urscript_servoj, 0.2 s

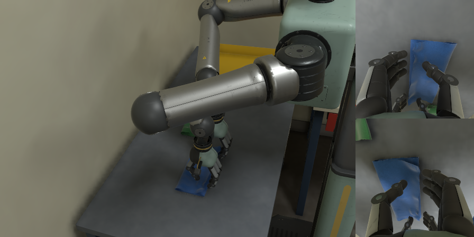R joints 82 2 -117 106 -65 -15 12, 338 25 41, 0 0 -100, -100 -1 0, 33, tips 0 -26 145, 23 24 147, 0 25 146, -23 25 146. L joints 86 35 -126 124 -58 -24 -7, 336 174 41, 0 0 -100, 100 1 0, 32, tips 0 26 145, 23 -24 146, 0 -24 147, -23 -25 147. Torso joints 821. Base. Camera 46 1023 998, 32 -73 -61, -94 -35 -7
servoj([1.4230, 0.0354, -2.0462, 1.8479, -1.1416, -0.2689, 0.2079]) # right
rq_move(189) # right
set_thumb([0.000, -0.026, 0.145]) # right
set_index([0.023, 0.024, 0.147]) # right
set_middle([0.000, 0.025, 0.146]) # right
set_ring([-0.023, 0.025, 0.146]) # right
servoj([1.4938, 0.6195, -2.2034, 2.1663, -1.0173, -0.4188, -0.1145]) # left
rq_move(189) # left
set_thumb([0.000, 0.026, 0.145]) # left
set_index([0.023, -0.024, 0.146]) # left
set_middle([0.000, -0.024, 0.147]) # left
set_ring([-0.023, -0.025, 0.147]) # left
set_torso([0.821])
set_base([0.000, 0.000, 0.0000])

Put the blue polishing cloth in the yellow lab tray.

servoj([1.3879, 0.0309, -2.0769, 1.8090, -1.1064, -0.3007, 0.1737]) # right
rq_move(188) # right
set_ring([-0.023, 0.025, 0.147]) # right
servoj([1.4205, 0.6297, -2.1748, 2.1178, -1.0114, -0.4536, -0.1666]) # left
set_thumb([0.000, 0.026, 0.144]) # left
set_index([0.023, -0.025, 0.146]) # left
set_middle([0.000, -0.025, 0.147]) # left
set_torso([0.822])
set_base([0.000, 0.000, -0.0001])
